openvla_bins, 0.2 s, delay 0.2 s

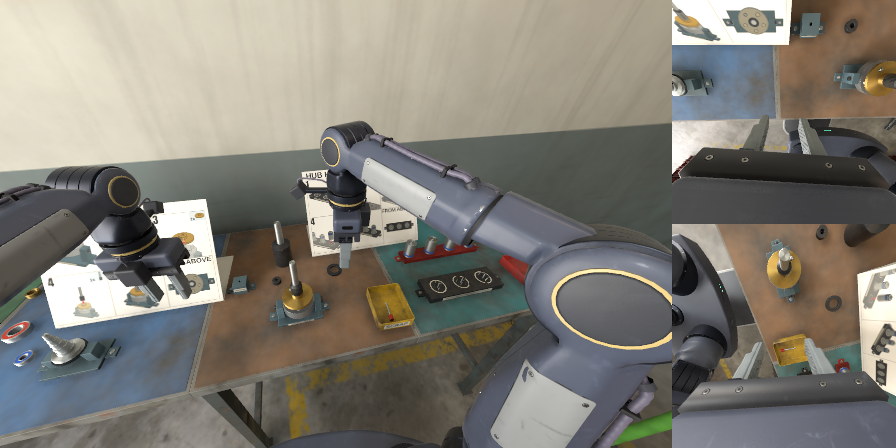R 17 58 484, -1 80 60, -2 -60 80, 59. L -322 135 438, 1 80 60, 99 -8 9, 42. Base. Camera 584, 0 -80 -60

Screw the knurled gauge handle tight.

148 129 127 128 106 113 136 128 128 128 128 128 128 98 128 128 128
